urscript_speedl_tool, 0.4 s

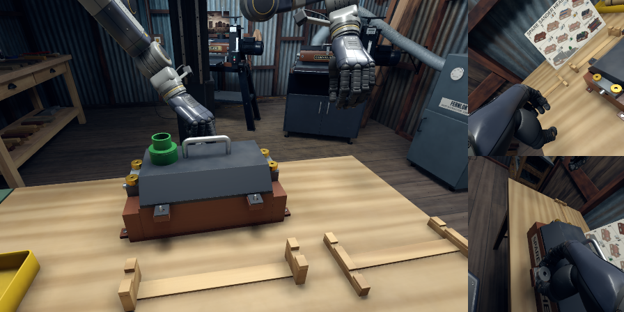R -90 293 597, -1 100 -1, 90 1 -44, 22, tips 16 28 124, 25 64 126, 6 65 125, -10 43 56, -22 42 51. L 242 162 564, 0 100 -1, -4 1 100, 34, tips 15 -23 124, 21 -71 125, 4 -71 125, -12 -72 121, -28 -74 110. Base. Camera 397, 0 48 88, 100 0 0

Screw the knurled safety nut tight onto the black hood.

speedl(in_tool([-0.002, 0.000, 0.002, 0.00, 0.00, 0.00]), a=5) # right
rq_move(175) # right
set_thumb([-0.004, -0.035, 0.006]) # right
set_index([0.002, 0.026, 0.006]) # right
set_middle([0.000, 0.021, 0.005]) # right
set_ring([0.000, 0.000, 0.000]) # right
set_little([0.000, 0.000, 0.000]) # right
speedl(in_tool([0.000, 0.000, 0.000, 0.00, 0.00, 0.00]), a=5) # left
rq_move(167) # left
set_thumb([0.000, 0.000, 0.000]) # left
set_index([0.000, 0.000, 0.000]) # left
set_middle([0.000, 0.000, 0.000]) # left
set_ring([0.000, 0.000, 0.000]) # left
set_little([0.000, 0.000, 0.000]) # left
set_base([0.000, 0.000, 0.000])
